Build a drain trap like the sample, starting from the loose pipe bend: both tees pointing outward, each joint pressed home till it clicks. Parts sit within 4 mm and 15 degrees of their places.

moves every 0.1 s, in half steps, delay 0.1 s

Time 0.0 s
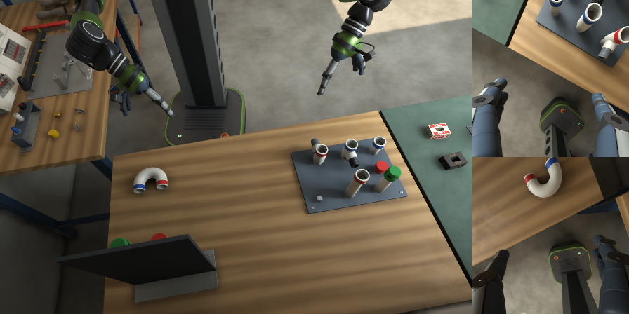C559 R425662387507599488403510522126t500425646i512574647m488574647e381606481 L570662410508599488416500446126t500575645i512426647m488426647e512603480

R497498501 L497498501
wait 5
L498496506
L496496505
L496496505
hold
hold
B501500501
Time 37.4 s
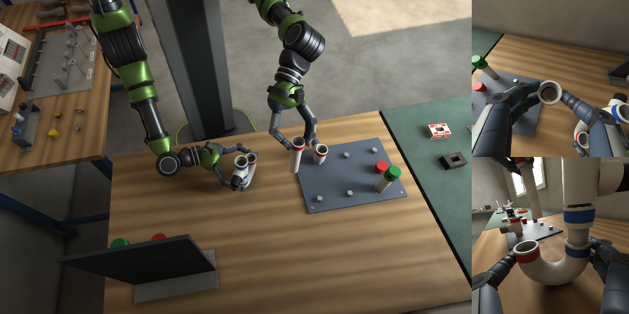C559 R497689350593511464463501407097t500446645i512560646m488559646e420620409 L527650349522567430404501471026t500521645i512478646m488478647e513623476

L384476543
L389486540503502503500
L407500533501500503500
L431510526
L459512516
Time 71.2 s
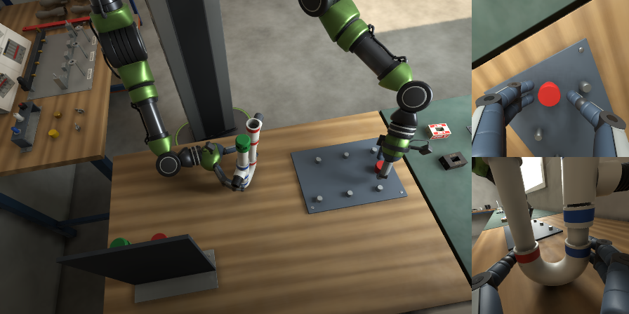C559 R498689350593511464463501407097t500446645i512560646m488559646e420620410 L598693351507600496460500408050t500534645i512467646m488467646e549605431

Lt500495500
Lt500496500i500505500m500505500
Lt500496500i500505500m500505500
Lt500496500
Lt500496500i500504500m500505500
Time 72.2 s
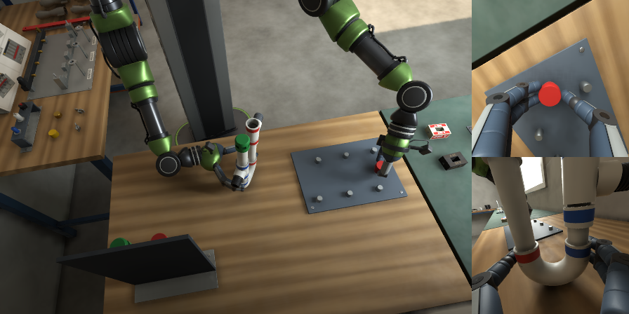C559 R498689350593511464463501407097t500446645i512560646m488559646e420620410 L598693351507600497460500408028t500524646i512478647m488478647e549605431

Lt500480492i500514495m500515495
Lt500468484i500522490m500524490
Lt500475489i500519492m500520492
Lt500477490m500521492
Li500520493
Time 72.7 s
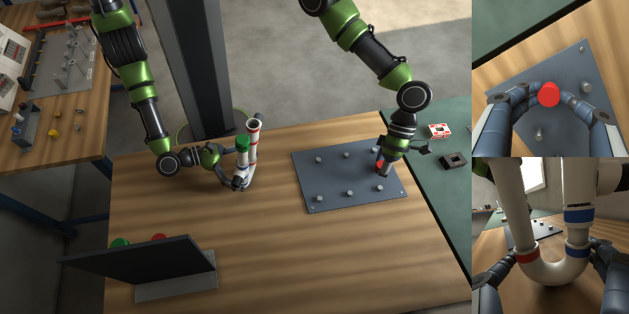C559 R498689350593511464463501407097t500446645i512560646m488559646e420620409 L598693351507600497460500408024t500521644i512480646m488479646e549605431

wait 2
L497478501
L493456502500502500500
L471434505500506500500
L442422511500512500500
L413420516502516501500t500476490i500521492m500523491
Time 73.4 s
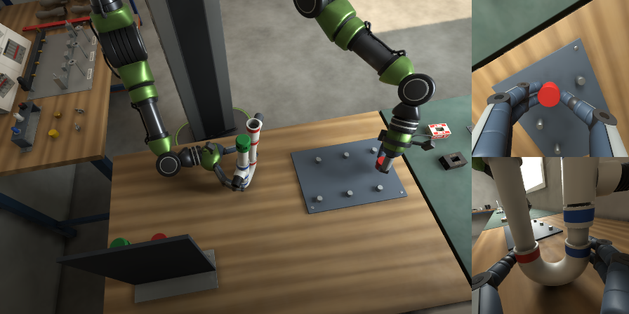C559 R498689350593511464463501407097t500446645i512560646m488559646e420620410 L595686352507600496458500409024t500521644i512480646m488479646e547607434

L393422518502520501500t500473488i500524490m500525489
L384426520502520501500t500470485i500526488m500528487
L382428521502522501500t500469484i500528488m500529487
Ri500463499m500464499 L382428521502522501500
L382428521502522501500i500527488
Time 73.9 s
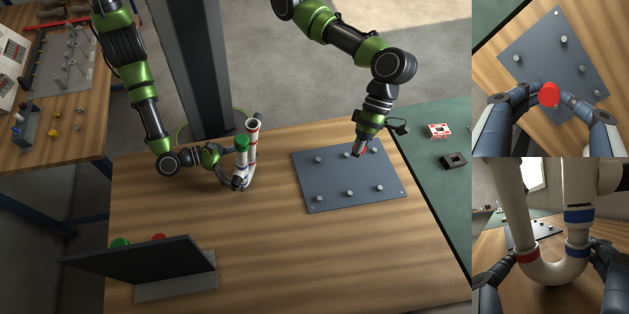C559 R497689350593511464463501407097t500446645i512560646m488559646e420620409 L573670355507600496446501416024t500520644i512480646m488479646e533616444

L382428521502522501500
L382428521502524501500
L382428521501524503500
L382426521501524503500
L382426521501522503500
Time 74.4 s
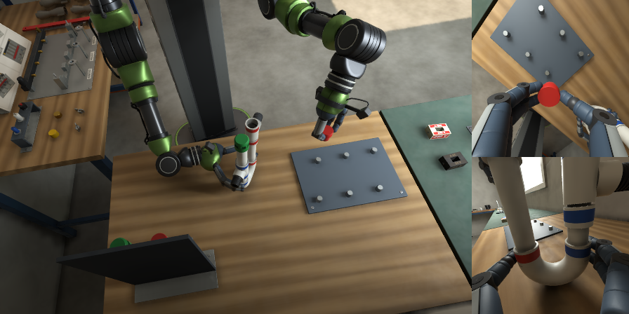C559 R497689350593511464463501407097t500446645i512560646m488559646e420620409 L548655359507600496432501426024t500520644i512480646m488479646e524620451

L382428521504522501500
L383428519504522501500
L383428519502522501500
L383428519501522503500
L386430520501522503500
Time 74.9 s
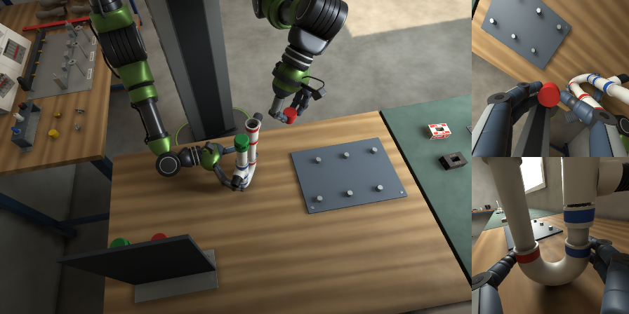C559 R497689350593511464463501407097t500446645i512560646m488559646e420620409 L523639363506600496421502438024t500520644i512480646m488479646e518621453

L404440518501518503500
L426454514502514501500
L457472509
L479486506
hold
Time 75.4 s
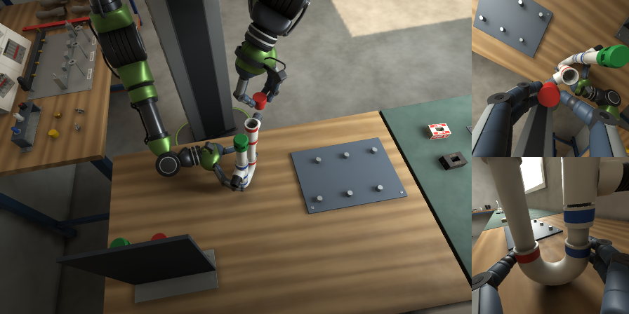C559 R497689350593511464463501407097t500446645i512560646m488559646e420620409 L507629366505600496415503447024t500520644i512480646m488479646e515620450

L499498502499502502500
L499500502
hold
L499500502
hold
hold
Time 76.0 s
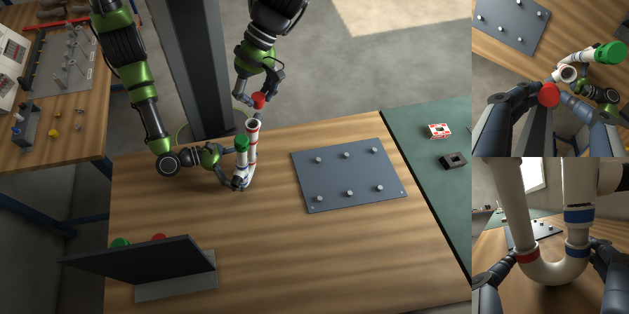C559 R497689350593511464463501407097t500446645i512560646m488559646e420620409 L506629366504600496415502448024t500520644i512480646m488479646e515620450

L497500495495500496500
L494500487488500492500t500470485m500530486
L486502477479500487500
L483502467472500483500
L480502464469500480500
L482504465468500481500
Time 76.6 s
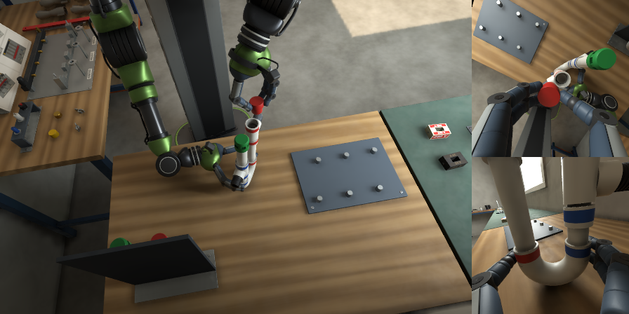C559 R497689350593511464463501407097t500446645i512560646m488559646e420620409 L505629362511599487415502448024t500521644i512480646m488479646e513621452

L487510475477502486500
L492518487486502491500
L496520494493500496500
L497522501
L499520502
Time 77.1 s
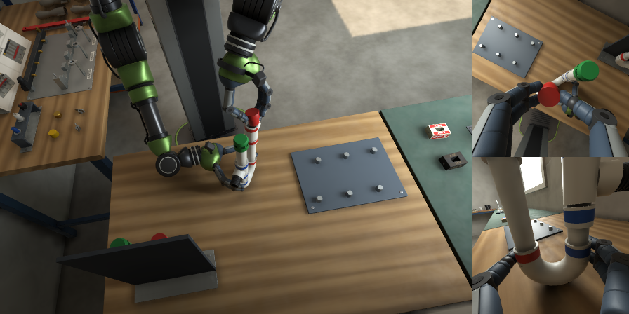C559 R497689350593511464463501407097t500446645i512560646m488559646e420620409 L502632357520594472415503448024t500521644i512480646m488479646e512622456

L499520504
hold
hold
L499510502
hold
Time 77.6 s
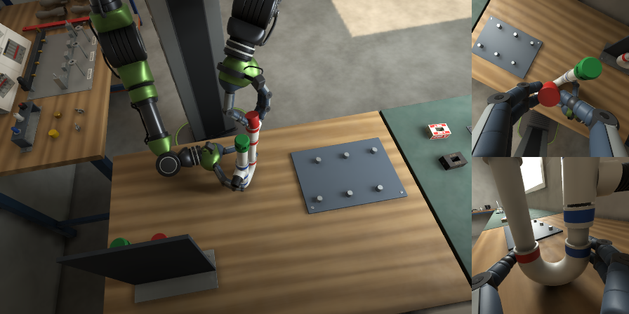C559 R497689350592511464463501407097t500446645i512560646m488559646e420620409 L502634357521593471415502447024t500520644i512480646m488479646e512622458

hold
L499494502
L501482503503500503500
L506472513510500507500
L514468523519500512500
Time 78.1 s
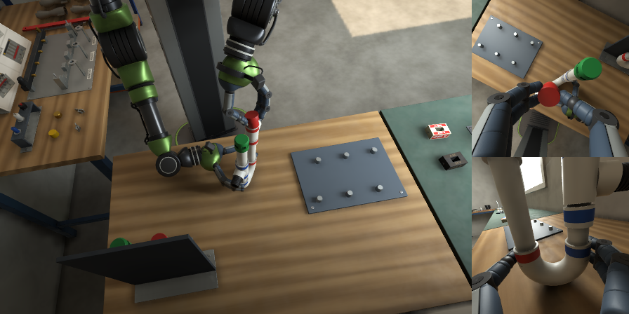C559 R497689350593511464463501407097t500446645i512560646m488559646e420620409 L502634357520594472415502447024t500521644i512480646m488479646e512622458

L519476538528500517500
L521484545533500521500
L519490540532500519500
L515494532525500514500
L508494520516500509500
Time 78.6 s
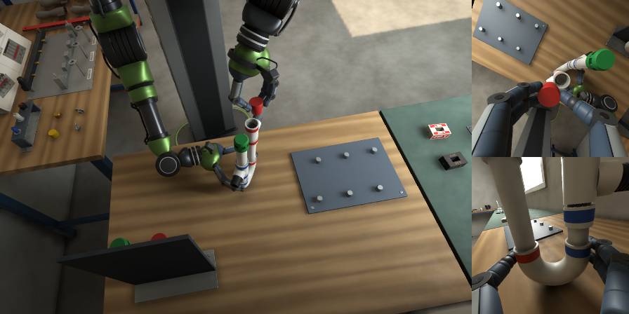C559 R497689350593511464463501407097t500446645i512560646m488559646e420620409 L505629364509599489415502448024t500521644i512480646m488479646e514620452

hold
L500498506t500470486i500527487
hold
hold
hold
